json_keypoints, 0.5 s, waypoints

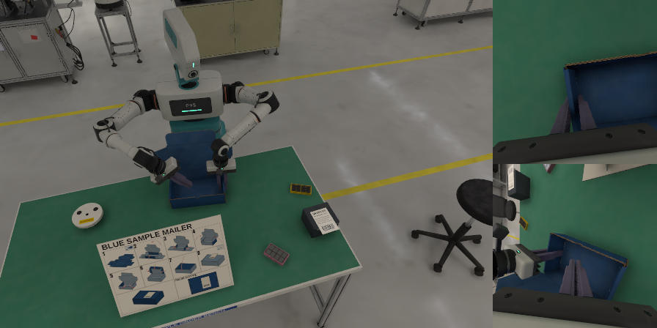R 529 -33 122, -11 56 -82, 11 -82 -57, 3. L 485 118 27, 1 -2 -100, 1 -100 2, 17. Base. Camera 1448 127 1182, -69 8 -72, 12 99 -1
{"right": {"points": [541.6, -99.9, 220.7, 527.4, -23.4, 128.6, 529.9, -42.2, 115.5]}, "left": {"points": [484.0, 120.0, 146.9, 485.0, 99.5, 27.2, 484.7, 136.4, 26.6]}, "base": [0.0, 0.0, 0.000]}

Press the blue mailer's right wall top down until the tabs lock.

{"right": {"points": [570.8, -34.1, 192.2, 546.6, 65.5, 128.9, 549.3, 53.9, 112.8]}, "left": {"points": [485.1, 120.9, 131.6, 484.6, 107.4, 11.6, 484.4, 134.2, 11.6]}}
